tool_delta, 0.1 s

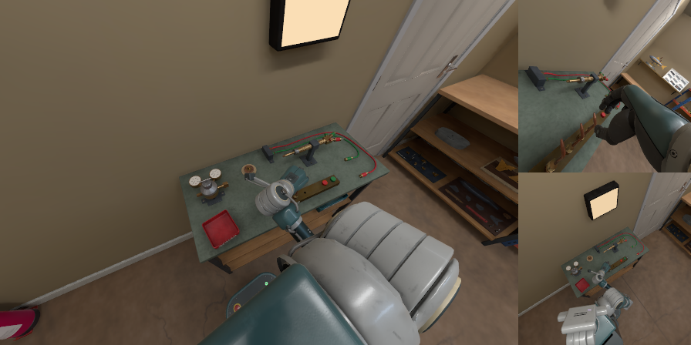R 124 556 348, 21 93 30, 57 -37 73, 31, tips 15 24 124, 23 70 125, 6 70 125, -10 40 66, -22 39 60. Base. Head -35 55. Camera 751, 0 82 57, 100 0 0

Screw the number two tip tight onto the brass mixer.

R485482502504510515499t500500500i500500500m500500499r500500500l500500500 B500500500
